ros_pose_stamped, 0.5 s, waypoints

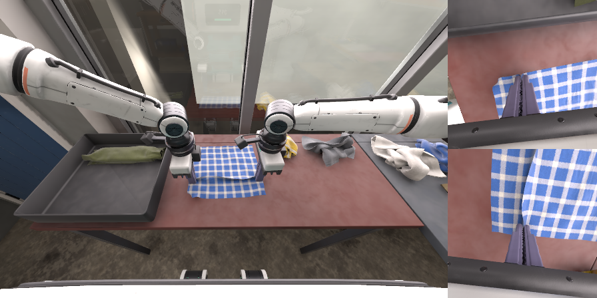R 422 -125 814, 0 0 -100, 100 4 0, 3. L 413 110 814, 0 0 -100, 100 4 0, 2. Base. Head 0 49. Camera 148 0 1276, 66 0 -75, 0 -100 0
right_pose: {position: {x: 0.4218, y: -0.1253, z: 0.8138}, orientation: {x: 0.693, y: 0.721, z: 0.000, w: 0.002}}
right_gripper: {position: 0.0025}
left_pose: {position: {x: 0.4127, y: 0.1097, z: 0.8138}, orientation: {x: 0.694, y: 0.720, z: 0.001, w: 0.002}}
left_gripper: {position: 0.0025}
base: {forward: 0.0000, left: 0.0000, turn_left: 0.000}
head: {pan: -0.002, tilt: 0.851}

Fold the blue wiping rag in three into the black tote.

right_pose: {position: {x: 0.4246, y: -0.1253, z: 0.8516}, orientation: {x: 0.694, y: 0.720, z: -0.001, w: 0.002}}
right_gripper: {position: 0.0009}
left_pose: {position: {x: 0.4158, y: 0.1124, z: 0.8521}, orientation: {x: 0.694, y: 0.720, z: 0.000, w: 0.001}}
left_gripper: {position: 0.0005}
base: {forward: 0.0001, left: 0.0000, turn_left: 0.000}
